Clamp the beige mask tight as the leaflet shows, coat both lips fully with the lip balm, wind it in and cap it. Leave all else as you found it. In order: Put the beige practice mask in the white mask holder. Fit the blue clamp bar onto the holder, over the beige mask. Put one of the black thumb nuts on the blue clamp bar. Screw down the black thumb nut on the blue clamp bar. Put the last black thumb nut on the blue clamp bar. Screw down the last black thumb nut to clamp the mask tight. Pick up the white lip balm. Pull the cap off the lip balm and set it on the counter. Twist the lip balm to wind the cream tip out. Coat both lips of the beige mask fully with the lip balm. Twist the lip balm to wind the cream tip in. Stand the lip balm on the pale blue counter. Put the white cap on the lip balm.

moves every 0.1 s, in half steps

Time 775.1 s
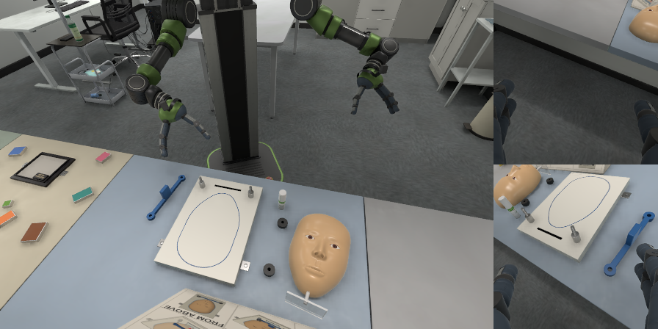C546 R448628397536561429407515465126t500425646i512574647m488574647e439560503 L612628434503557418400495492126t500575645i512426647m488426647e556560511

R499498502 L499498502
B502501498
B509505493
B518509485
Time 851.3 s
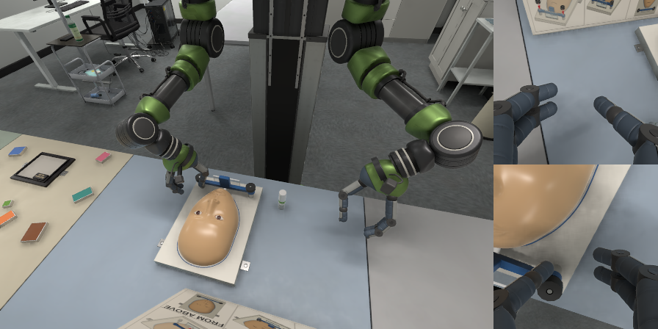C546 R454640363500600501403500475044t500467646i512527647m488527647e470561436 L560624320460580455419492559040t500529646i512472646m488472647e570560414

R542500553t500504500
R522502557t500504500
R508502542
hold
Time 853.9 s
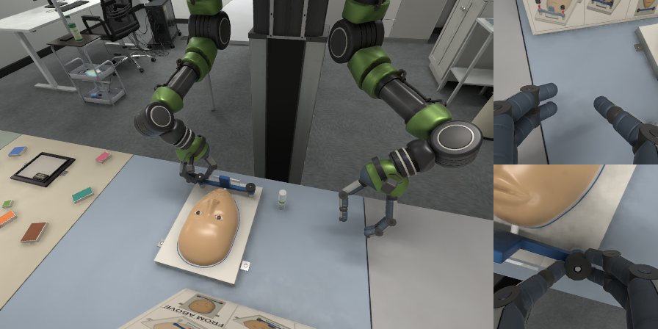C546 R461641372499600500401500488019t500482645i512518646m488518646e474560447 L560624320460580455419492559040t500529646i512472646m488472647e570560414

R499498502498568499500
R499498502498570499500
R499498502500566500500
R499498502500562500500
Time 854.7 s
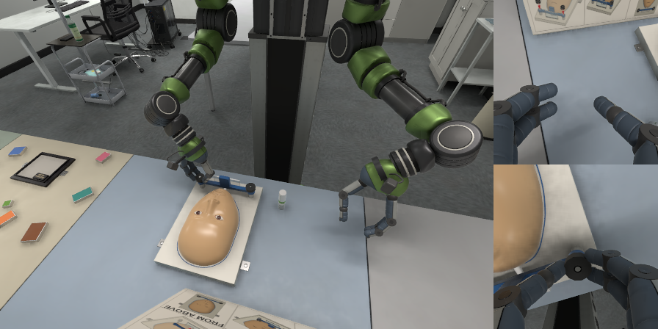C546 R461641372500600500414500551019t500482645i512518646m488518646e479557456 L560624320460580455419492559040t500529646i512472646m488472647e570560414

R500498503500548500500
R500498503500548500500
R500498503498548499500
R500498503499548502500
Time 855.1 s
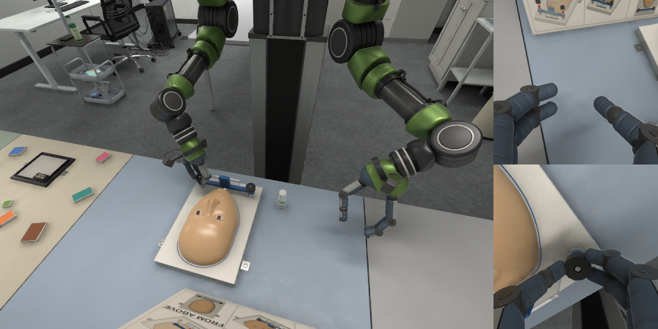C546 R461641372500600500434500575019t500482645i512518646m488518646e480556460 L560624320460580455419492559040t500529646i512472646m488472647e570560414

R500498503499550502500
R500498503500550500500
R500498503500548500500
R499498504500548500500
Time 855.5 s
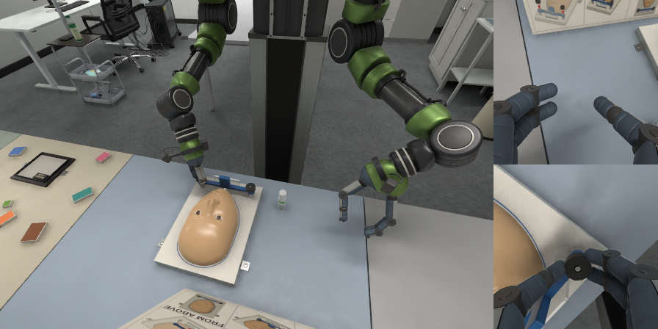C546 R461641372500600500455500589019t500482645i512518646m488518646e479555464 L560624320460580455419492559040t500529646i512472646m488472647e570560414

R499498504500548500500
R500498503500548500500
R500498503497538500500
hold
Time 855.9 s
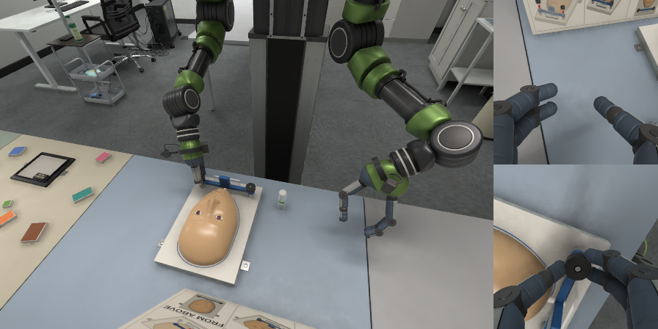C546 R461641372500600501483499599019t500482645i512518646m488518646e477554467 L560624320460580455419492559040t500529646i512472646m488472647e570560414

hold
R500498503500502500500
hold
hold
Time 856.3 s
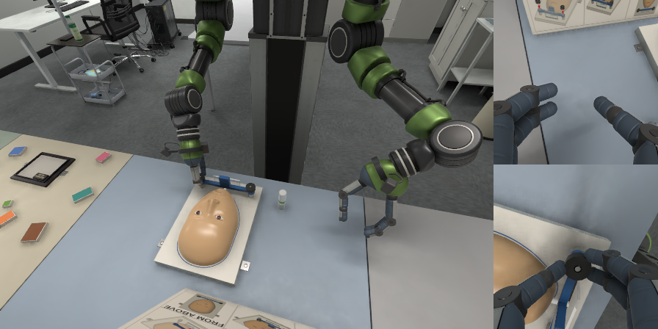C546 R461641372500600500487500599019t500482645i512518646m488518646e476554468 L560624320460580455419492559040t500529646i512472646m488472647e570560414

Rt500522490i500482493m500483493
Rt500505498i500495499m500496499
Rt500499500i500501500m500501500
Rt500498500i500502500m500502500
R502498501t500498500i500504500m500503500
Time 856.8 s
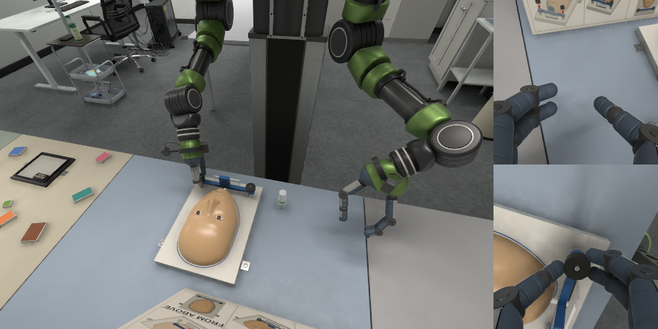C546 R461640372500600500487500599024t500479645i512519647m488520646e476554468 L560624320460580455419492559040t500529646i512472646m488472647e570560414

Rt500496500i500505500m500505500
Rt500495500i500506500m500505500
Ri500503500m500503500
Rt500498500
hold
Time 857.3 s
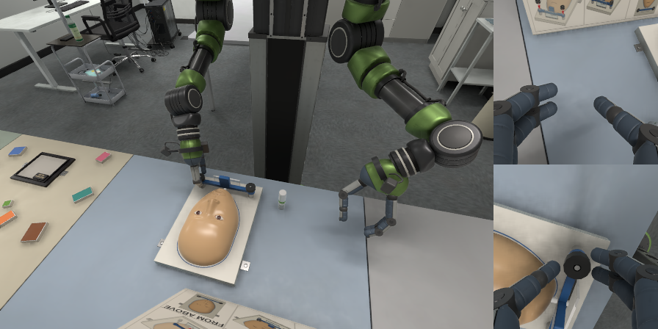C546 R461640372500600500487500599034t500474645i512525647m488525646e476554468 L560624320460580455419492559040t500529646i512472646m488472647e570560414

R500500503500490500500
R500500503500462500500
R500500503500434500500
R500498500500412500500
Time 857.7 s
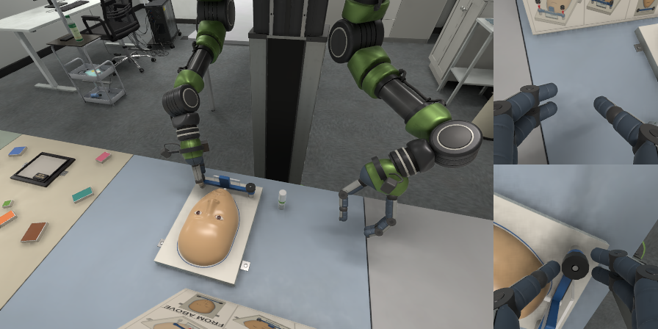C546 R461641372500600500477500597034t500474645i512525647m488525646e478554466 L560624320460580455419492559040t500529646i512472646m488472647e570560414

R501498498498404499500
R501498498498402499500
R500498500498402499500
R500500500500402500500
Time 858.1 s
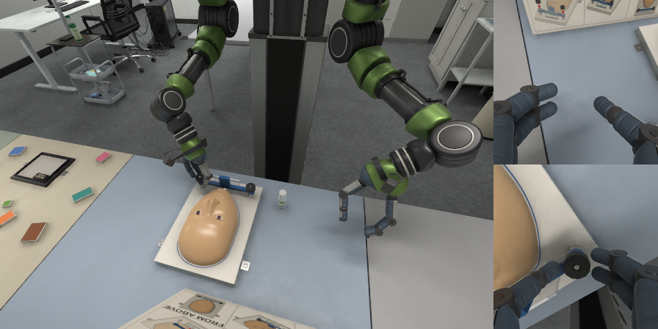C546 R461640372500600500430500572034t500474645i512525647m488525646e480557459 L560624320460580455419492559040t500529646i512472646m488472647e570560414

R499498502500400500500
R499500502500400500500
R500498503501402498500
R502500501501402498500
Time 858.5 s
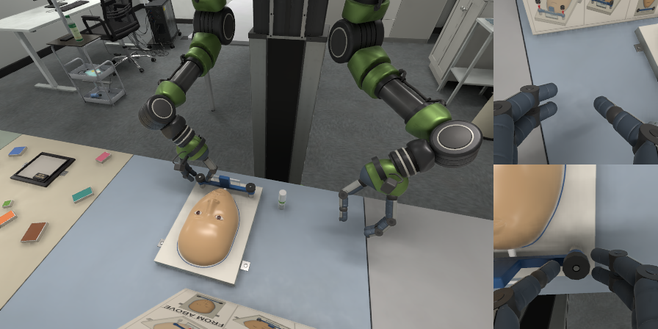C546 R461640372500600499401500516034t500474645i512525647m488525646e476559451 L560624320460580455419492559040t500529646i512472646m488472647e570560414

R502498501501412498500t500505500i500495500m500495500
R502498501500440500500
Rt500505500i500495500
R500500503502490501500t500505500i500495500m500495500
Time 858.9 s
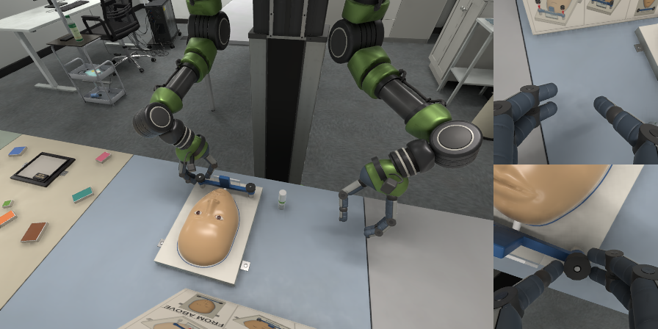C546 R461640372500600499403500476026t500478645i512521647m488521647e473560446 L560624320460580455419492559040t500529646i512472646m488472647e570560414

Rt500505500i500495500m500501500
Rt500502499i500498499m500498499
Rt500515494i500488496m500488496
Rt500527486i500478490m500478491
